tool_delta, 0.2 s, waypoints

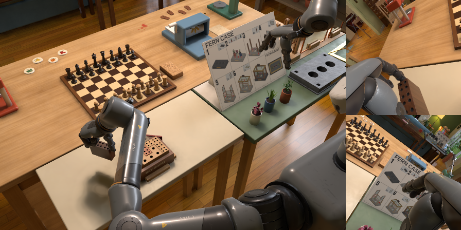R 332 623 896, 0 100 0, -47 -1 88, 96, tips 17 -13 122, 29 106 123, 6 107 125, -18 107 121. L -256 825 688, 3 100 -2, 96 -3 -29, 51, tips 17 1 125, 27 -90 125, 6 -44 64, -13 -42 57. Base. Camera 1761, -1 71 71, 100 1 0

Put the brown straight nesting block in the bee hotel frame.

R500500500500500500500t500500500i500500500 L512556502497498532485t502486502i499514500m500499499r500500500 B500500500
